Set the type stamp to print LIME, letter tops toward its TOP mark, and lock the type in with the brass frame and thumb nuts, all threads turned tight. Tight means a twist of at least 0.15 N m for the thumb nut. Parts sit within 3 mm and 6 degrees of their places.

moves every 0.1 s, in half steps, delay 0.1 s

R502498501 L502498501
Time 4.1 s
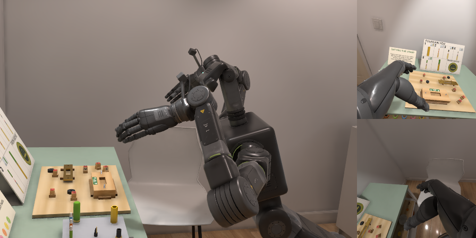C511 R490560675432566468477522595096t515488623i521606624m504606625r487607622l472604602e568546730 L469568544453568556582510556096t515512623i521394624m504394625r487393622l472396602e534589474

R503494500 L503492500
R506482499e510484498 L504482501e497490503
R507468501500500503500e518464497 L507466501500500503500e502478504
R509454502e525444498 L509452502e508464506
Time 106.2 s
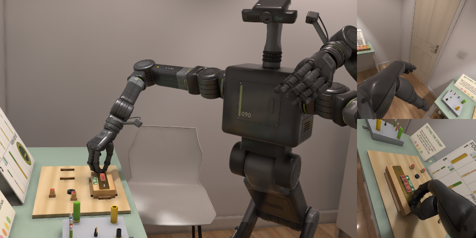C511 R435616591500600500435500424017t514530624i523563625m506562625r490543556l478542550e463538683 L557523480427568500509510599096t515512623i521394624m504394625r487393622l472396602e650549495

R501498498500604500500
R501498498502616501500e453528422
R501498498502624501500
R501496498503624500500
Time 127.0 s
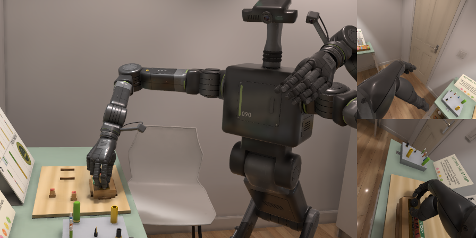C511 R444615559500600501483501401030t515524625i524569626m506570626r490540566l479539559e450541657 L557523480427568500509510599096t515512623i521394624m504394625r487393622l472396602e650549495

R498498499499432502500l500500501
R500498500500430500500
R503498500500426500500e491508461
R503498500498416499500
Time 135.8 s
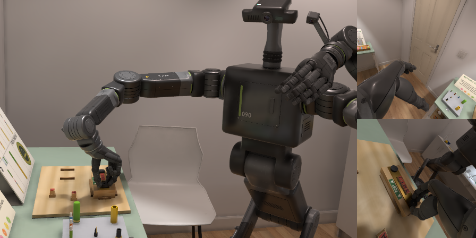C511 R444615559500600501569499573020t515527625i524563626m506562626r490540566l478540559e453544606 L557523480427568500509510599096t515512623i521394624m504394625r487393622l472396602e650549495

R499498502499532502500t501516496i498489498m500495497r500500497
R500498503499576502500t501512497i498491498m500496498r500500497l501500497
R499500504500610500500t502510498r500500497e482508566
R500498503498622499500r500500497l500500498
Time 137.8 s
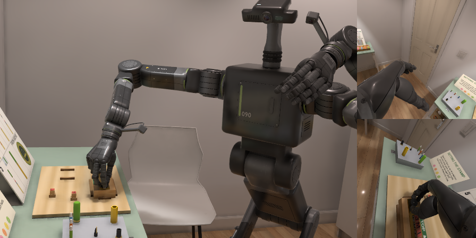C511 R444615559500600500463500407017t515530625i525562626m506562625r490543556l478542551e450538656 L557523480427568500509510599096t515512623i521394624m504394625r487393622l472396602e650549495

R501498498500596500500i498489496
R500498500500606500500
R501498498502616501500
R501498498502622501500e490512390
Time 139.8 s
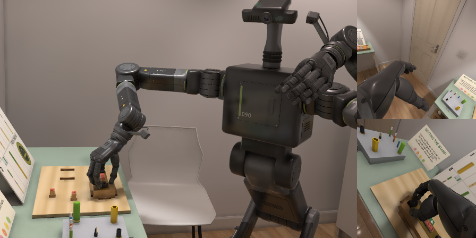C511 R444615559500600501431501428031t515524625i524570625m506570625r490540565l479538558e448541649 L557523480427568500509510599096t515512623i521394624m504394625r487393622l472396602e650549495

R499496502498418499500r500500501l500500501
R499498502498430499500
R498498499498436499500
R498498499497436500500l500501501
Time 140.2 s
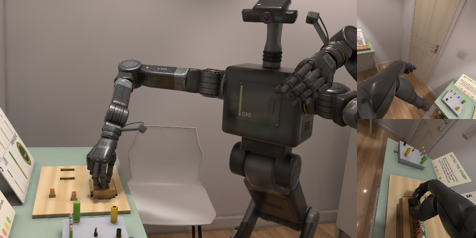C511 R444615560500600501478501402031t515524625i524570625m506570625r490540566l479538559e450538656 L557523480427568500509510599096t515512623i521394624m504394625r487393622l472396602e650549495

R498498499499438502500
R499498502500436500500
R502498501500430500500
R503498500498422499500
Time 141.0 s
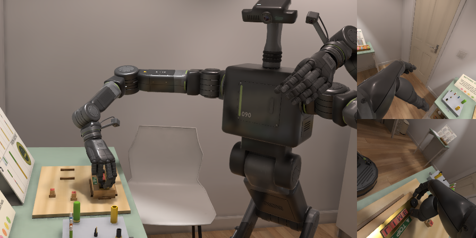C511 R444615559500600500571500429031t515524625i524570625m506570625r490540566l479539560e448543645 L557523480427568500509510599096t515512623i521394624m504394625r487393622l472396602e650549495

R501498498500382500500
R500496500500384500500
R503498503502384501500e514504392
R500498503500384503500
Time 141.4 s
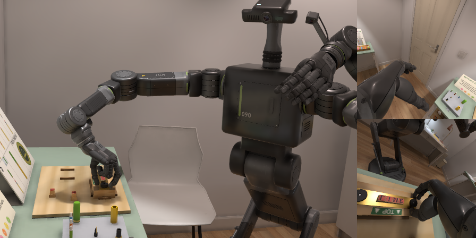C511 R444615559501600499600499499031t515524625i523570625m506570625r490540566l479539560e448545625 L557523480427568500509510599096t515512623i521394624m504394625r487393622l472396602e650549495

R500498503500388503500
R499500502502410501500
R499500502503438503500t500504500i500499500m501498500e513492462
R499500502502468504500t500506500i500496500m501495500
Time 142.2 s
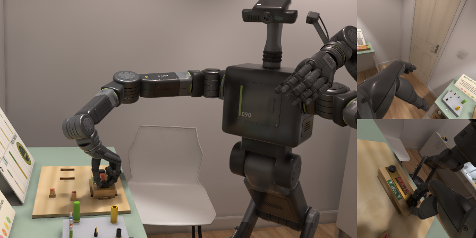C511 R444615559500600500573500568021t514528625i524565625m507564625r490540566l479539560e452544607 L557523480427568500509510599096t515512623i521394624m504394625r487393622l472396602e650549495

Ri500496501m499500500
Rt501503500i500501500m500499499
R499500502502524501500t501508499i500499499m500497499r500500499l500500499
R499500502500566500500t501511498i499497498m500495498r500500497l501500497
R500498503500604500500t501508498e482504563
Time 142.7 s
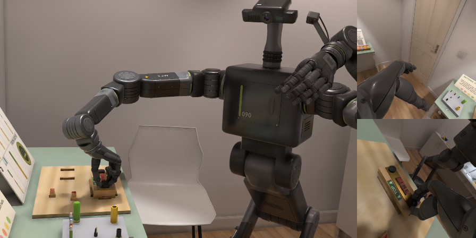C511 R444615559500600500575500566020t515528624i524564625m507563625r490540566l479539559e452545607 L557523480427568500509510599096t515512623i521394624m504394625r487393622l472396602e650549495

R499498504499620502500t502508498r500500497l501500497
R500498503500622500500t502509497i500496499m500495498r500500497
R500496503498622499500t502511497l500500498e487494613
R500496503498624499500t503512497i499495499m500494498r500500497l500500498
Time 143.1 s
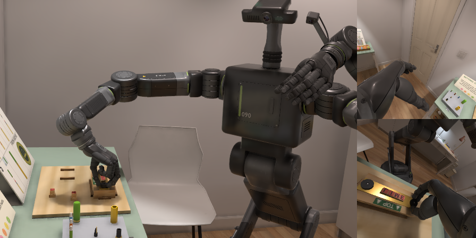C511 R444616559499600501600501500018t514529624i524563625m506562625r490540562l479539556e448545622 L557523480427568500509510599096t515512623i521394624m504394625r487393622l472396602e650549495

R500496503497624500500l500501498
R502498504497616500500t503511497m499493497r500501497l500501498e506482606
R503496503497608500500i499494498l500501498
R502498501500598500500e511472569
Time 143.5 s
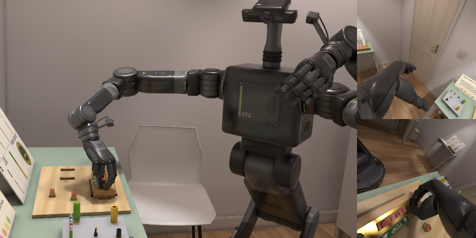C511 R444616559500600501569501428017t514530624i524563625m507562625r490540559l479540553e448543643 L557523480427568500509510599096t515512623i521394624m504394625r487393622l472396602e650549495

R502498501500586500500r499501499l500501499
R502496501497574500500
R503496503497564500500
R503498503500562500500m500494498r500501499l500501499
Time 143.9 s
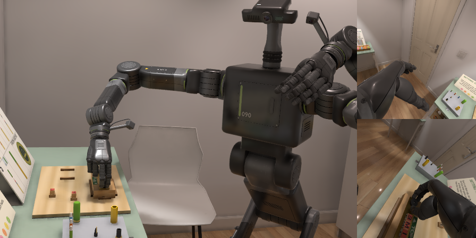C511 R444616559500600501518501402017t514530624i524563625m506562625r490542557l478541552e449539653 L557523480427568500509510599096t515512623i521394624m504394625r487393622l472396602e650549495

R504498501500562500500t502509498i499495499
R503496500500564500500t502510497i499494498r500501499
R503498500500566500500
R502498501500572500500t502511497
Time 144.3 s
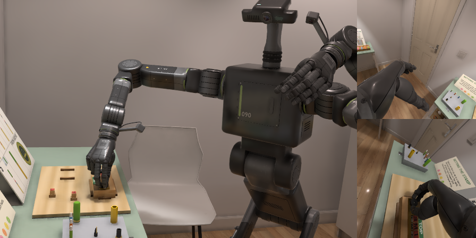C511 R444616559500600501477501403017t514530624i524563625m506562625r490542556l478542551e450538656 L557523480427568500509510599096t515512623i521394624m504394625r487393622l472396602e650549495

R500496500500586500500
R500496500499598502500
R501498498499610502500
R501498498500616500500e487510406
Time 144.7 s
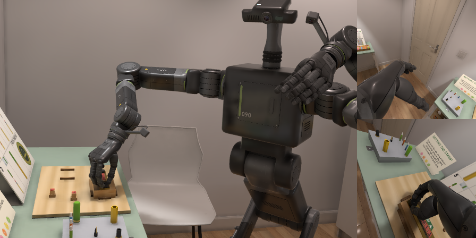C511 R444615559501600500430501429017t514530624i524563625m506562625r490543556l478542551e449540651 L557523480427568500509510599096t515512623i521394624m504394625r487393622l472396602e650549495

R501496498502622501500
R500496500503620500500e499510382
R501498498503622500500
R500496500503614500500t502508498i499496499m500495498
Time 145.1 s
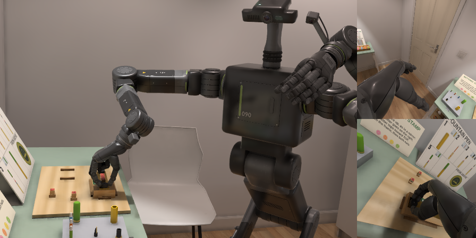C511 R444616559500600499400500498017t514530624i524562625m506562625r490543556l478542551e447543632 L557523480427568500509510599096t515512623i521394624m504394625r487393622l472396602e650549495

R502498501502580501500t501503500i500499500m500498500
R502496501500540500500t501500500i500501500m500501500
R502496501501510498500t501499500i500502500m500501500
R502496501501490498500t501499500i500502500m500502500e499490502
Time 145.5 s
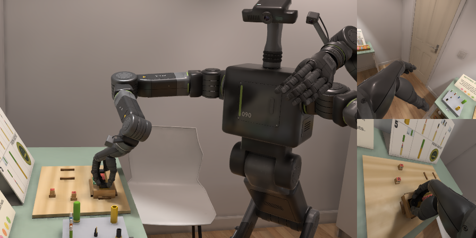C511 R444615559499600499414500551019t513528624i524563625m506563626r490543556l478542551e449546620 L557523480427568500509510599096t515512623i521394624m504394625r487393622l472396602e650549495

R502496501501454498500t500498500i500503500m500502500
R502496501500414500500t500497500i500503500m500504499
R500498503500390500500i500502500e491480589
R502498504500384500500i500501500m500504500r500499502l500499501
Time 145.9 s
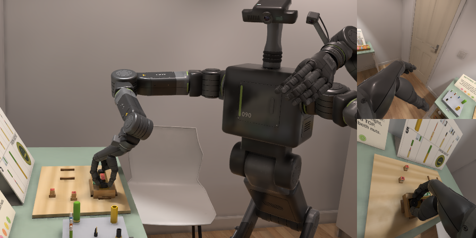C511 R444615559500600500404500527025t514526624i524566625m506566625r490543556l478542551e448544625 L557523480427568500509510599096t515512623i521394624m504394625r487393622l472396602e650549495

R500498503498382499500t501499500i500501500m500502500r500499504l500499503
R500498503498382499500i500502500l501498505e509488606
R500498503498382499500r500499506l501497504
R503498503497386500500l501499504e514482577
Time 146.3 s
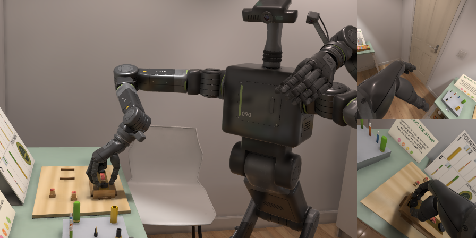C511 R444615559500600501413501452029t514525624i524568625m506569625r490542559l478541554e448541644 L557523480427568500509510599096t515512623i521394624m504394625r487393622l472396602e650549495

R502498501497400500500r500499505l500499504
R500496500497418500500r500500502l500500503
R500498500498432499500r500500502
R497498500498436499500
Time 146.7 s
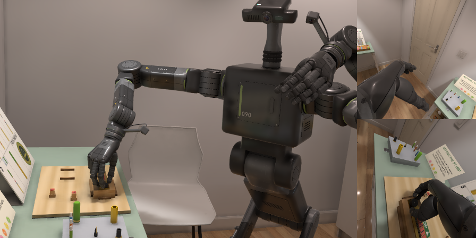C511 R444615559500600501462501408029t514524624i524569625m506569625r490540565l478539559e450538655 L557523480427568500509510599096t515512623i521394624m504394625r487393622l472396602e650549495

R497498500500438500500
R499498502500438500500
R500498500500438500500
R502498501500430500500
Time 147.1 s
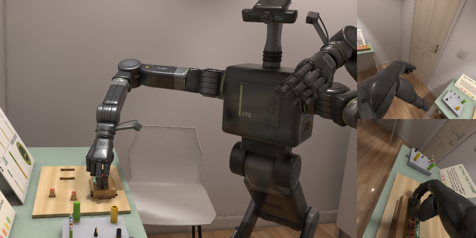C511 R444615559500600501502501400029t514524624i524569625m506569625r490540566l478539559e449537655 L557523480427568500509510599096t515512623i521394624m504394625r487393622l472396602e650549495

R503498500498422499500
R503498500498414499500
R501498498498402499500
R501496498500390500500
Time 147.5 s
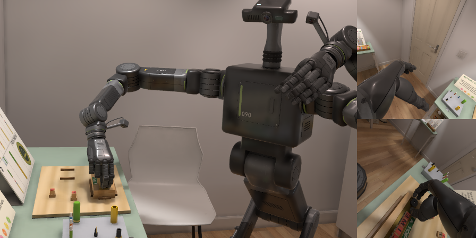C511 R444615560500600501550501413029t514524624i524569625m506569625r490540566l478539559e448541649 L557523480427568500509510599096t515512623i521394624m504394625r487393622l472396602e650549495

R503498500500382500500e494514391
R503498500500382500500
R502498501500384500500
R502498501502384501500e514504392
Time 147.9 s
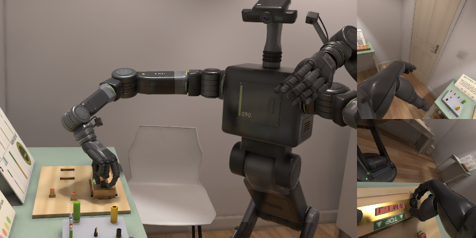C511 R444615559500600500595500470029t514524624i524569625m506569625r490540566l478539559e447544630 L557523480427568500509510599096t515512623i521394624m504394625r487393622l472396602e650549495

R502498501500382503500
R500498500500386503500
R499498502502410501500e518494437
R497500503503442503500t501502500i500499500m500498500
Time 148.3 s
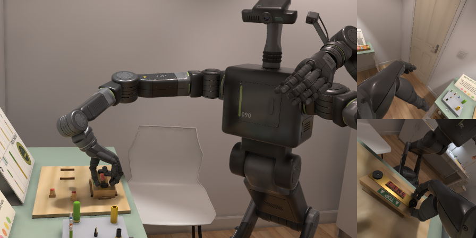C511 R444615559501600499589500545029t514524624i524569625m506569625r490540566l478539559e451545612 L557523480427568500509510599096t515512623i521394624m504394625r487393622l472396602e650549495

R497500503502470504500t501504500i500497500m500496500
R500502503500484503500t500504500m500496500
Rt500504500i500497500m500496500
Rt500499500i500497500m500496500
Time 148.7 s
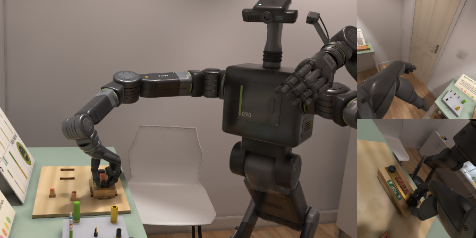C511 R444615559500600500573500568024t515527624i524567625m506566625r490540566l478539559e452544607 L557523480427568500509510599096t515512623i521394624m504394625r487393622l472396602e650549495

Ri500497500m500496500
Ri500497500m500501500
Ri500496500m500501500
R499498502500524500500t500503499i499500500m500498499
R499498502500564500500t501508499i499499500m500495499r500500498l501500498
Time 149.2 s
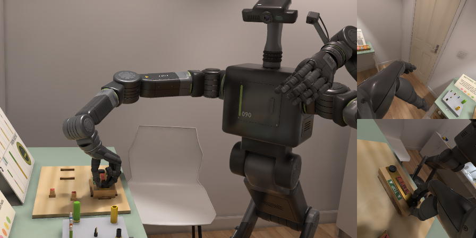C511 R444616559500600500573500569022t515526624i524563625m506564625r490540566l478539559e452544607 L557523480427568500509510599096t515512623i521394624m504394625r487393622l472396602e650549495

R500498503500598500500t500506499m500496499r500500497e483504558
R500498503500614500500t501505499i500498499r500500497l501500497
R500498503500616500500t501505499i500497499m500496499r500500497
R500498503498616499500t502507499r500500497l501500498e486494605
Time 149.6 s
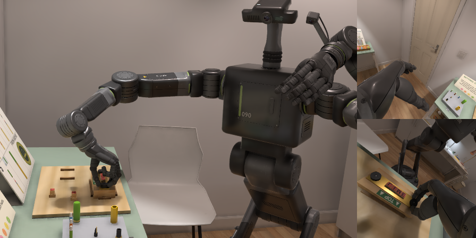C511 R444616559499600501598500522019t514529624i523563625m506562625r490540563l479539557e449545616 L557523480427568500509510599096t515512623i521394624m504394625r487393622l472396602e650549495

R500498503498616499500t502508498i499496499m500495498r500500497l501501498
R500496503497616500500t502510498r500500497l500500498
R502498504499614502500t502510497i499495498m499494497l500500498e505484610
R502498504499614502500r500501497l500500498
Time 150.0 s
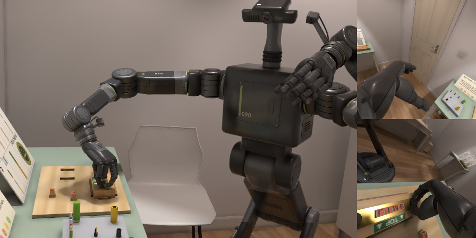C511 R444616559500600501585501448018t514530624i523563625m507562625r490540560l479540554e447544636 L557523480427568500509510599096t515512623i521394624m504394625r487393622l472396602e650549495

R502498501498606499500l500501498e510472573
R502496501497588500500m500494498
R502496501497572500500
R503496503499566502500r499501499l500501499
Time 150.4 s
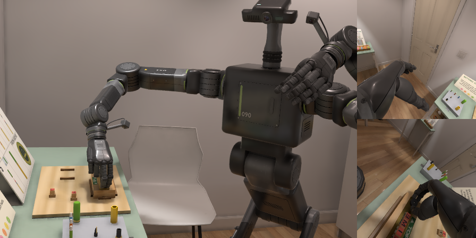C511 R444616559500600501533501406017t515530624i523563625m506562625r490541557l479540552e449539651 L557523480427568500509510599096t515512623i521394624m504394625r487393622l472396602e650549495

R504498501498564499500e504478517
R504498501500562500500
R503496500500560500500
R503498500500562500500
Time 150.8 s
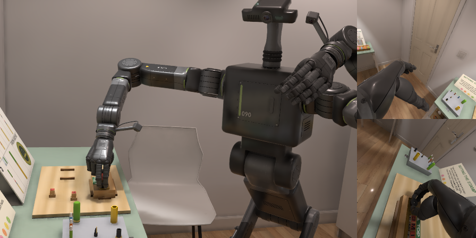C511 R444616559500600500491500400017t514530624i523563625m506562625r490542556l478541551e450536655 L557523480427568500509510599096t515512623i521394624m504394625r487393622l472396602e650548495

R502498501500570500500r500501499l500501500
R502498501500578500500
R500496500500588500500e491506461
R501496498500602500500
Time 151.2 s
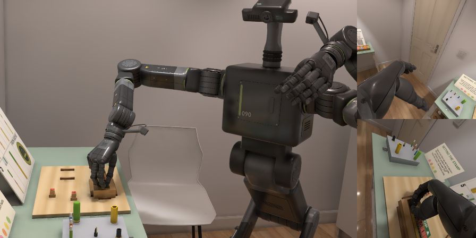C511 R444616560500600500449501414017t514530624i523563625m506562625r490543556l478542551e449538654 L557523480427568500509510599096t515512623i521394624m504394625r487393622l472396602e650548495

R501496498502612501500
R501496498502616501500e489502397
R500498500502616501500
R500496500502616501500
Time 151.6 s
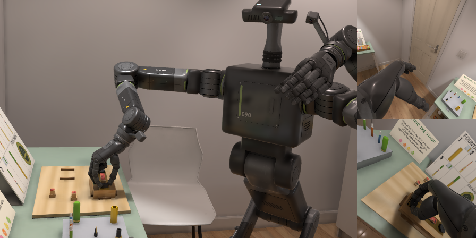C511 R444616559501600500406501467017t514530624i523563625m506562625r490543556l478542551e447539639 L557523480427568500509510599096t515512623i521394624m504394625r487393622l472396602e650549495

R502496501502616501500e508516400
R502496501503618500500
R503496500503602500500t502507499i500498500m500497499
R503496500503564500500t500501500i500499500m500499500
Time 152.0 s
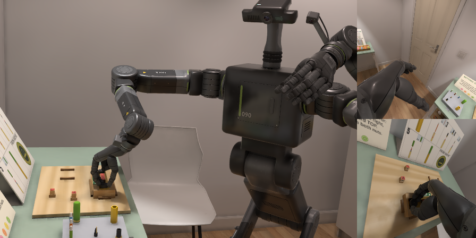C511 R444616559500600499409500542017t514529624i523562624m506561625r490543556l478542551e448542621 L557523480427568500509510599096t515512623i521394624m504394625r487393622l472396602e650549495

R502496501t500499500i500501500m500501500
Rt501498500i500502500
R502496501498482499500t501498500i500502500m500502500
R502496501498438499500t501498500i500503500m500502500e491478539
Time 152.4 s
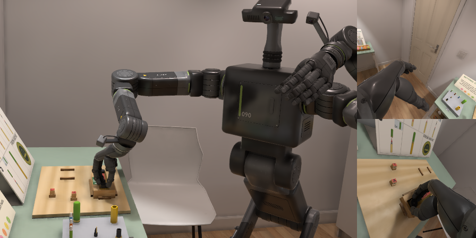C511 R444615559499600500425499566021t514528624i524564625m506563626r490543556l478542551e450544615 L557523480427568500509510599096t515512623i521394624m504394625r487393622l472396602e650549495

R500498503500398500500i500501500m500503500
R500498503500378500500t500499500i500501500m500502499
R502498504500378500500i500501500m500504499r500499502l500499501e493482603
R500498503500376500500t500499500i500502500m500503500r501497503l501498505
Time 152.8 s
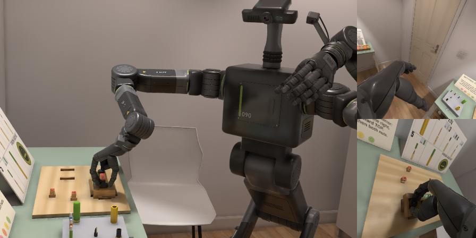C511 R444615559500600500401500517025t515526624i524566625m506566625r490543556l478542551e448540626 L557523480427568500509510599096t515512623i521394624m504394625r487393622l472396602e650549495

R502498501500376500500r500498506l500499503
R502498501500378500500i500502500r500499504l501499505
R500498503498384499500l501499504e514488587
R500498503498402499500r500500502
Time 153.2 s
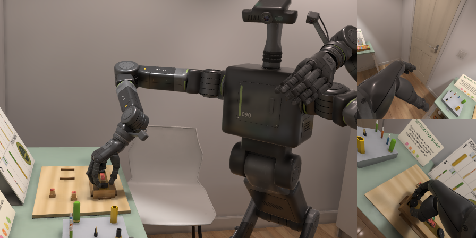C511 R444615559500600501420501440028t514525624i524568625m506569625r490540561l478540555e448538646 L557523480427568500509510599096t515512623i521394624m504394625r487393622l472396602e650549495

R499496502497420500500r500500502l500499502e507478532
R500498500498430499500r500500502
R497496500498436499500r500500502l500500501
R498498499498438499500r500500502e502504504
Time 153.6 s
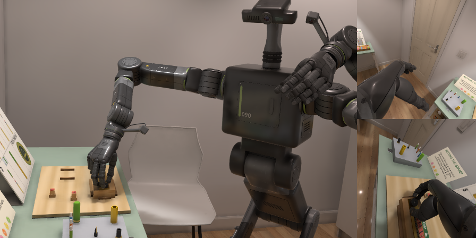C511 R444615560500600501467501406029t514525624i524569625m506569625r490540564l478539559e449535654 L557523480427568500509510599096t515512623i521394624m504394625r487393622l472396602e650549495

R497498500499440502500r500500502
R499498502500440500500e498524496
R502498501500436500500
R503498500500428500500
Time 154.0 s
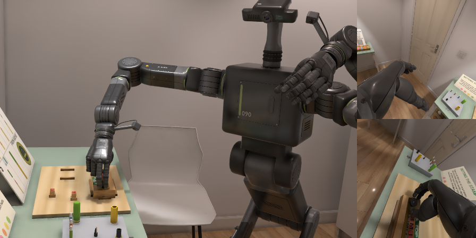C511 R444615559500600501506501400029t514525624i524569625m506569625r490540566l478539559e449536654 L557523480427568500509510599096t515512623i521394624m504394625r487393622l472396602e650549495

R503498500498422499500
R503498500498410499500
R503498500500396500500
R501498498500382500500e493512398
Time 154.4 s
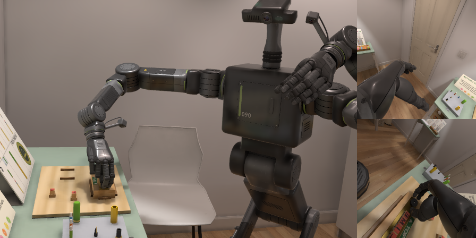C511 R444615560500600501555500416029t514525624i524569625m506569625r490540566l478539559e448541647 L557523480427568500509510599096t515512623i521394624m504394625r487393622l472396602e650549495

R501498498500376500500
R500498500500374500500
R502498501500374500500e513508381
R502498501502376501500
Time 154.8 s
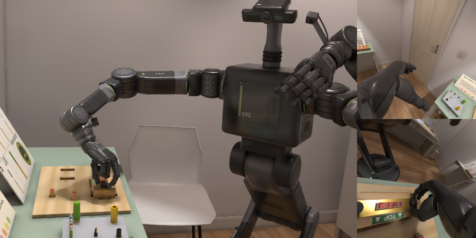C511 R444615559500600499595500470029t514525624i524569625m506569625r490540566l478539559e448544627 L557523480427568500509510599096t515512623i521394624m504394625r487393622l472396602e650549495

R502496501500376503500
R500498503502390504500e520492426
R500500503502420504500
R497500503503450503500t501504500i500497500m500495500
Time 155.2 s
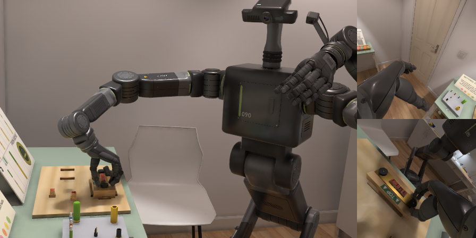C511 R444615559501600499583500556029t514525624i524569625m506569625r490540566l478539559e451544610 L557523480427568500509510599096t515512623i521394624m504394625r487393622l472396602e650549495

R497502503502476501500
R499500502502488501500i500497501m500495500
Rt500498500i500497500m500495500
Ri500496500m500495500
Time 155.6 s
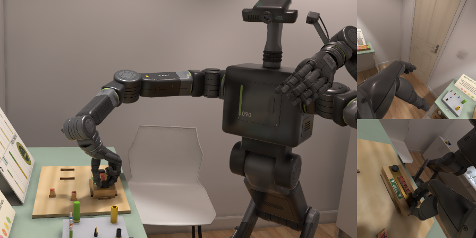C511 R444616559501600500567500574022t515528624i524566625m506564625r490540566l478539559e453544606 L557523480427568500509510599096t515512623i521394624m504394625r487393622l472396602e650549495

Ri500495500m500495500
Ri500496500m500500499
R499498502t500501500i500499500m500498499
Rt501506499i499498499m500496498r500500499l501500499
Rt501510498i499496498m500493498r500500497l501500497
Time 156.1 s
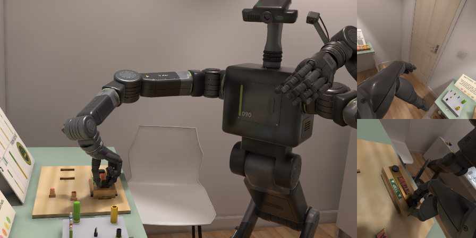C511 R444615559500600501567500574021t515526624i524563626m506562625r490540566l478539559e453543606 L557523480427568500509510599096t515512623i521394624m504394625r487393622l472396602e650549495

Rt501512497i499494498m500492497
R499498502500518500500t501515496i499492497m500491496r500500497l501500497
R499498502499558502500t501516495i499491497m499490495r500500497
R499498502499598502500m499489495r500500497l500500498e484502554
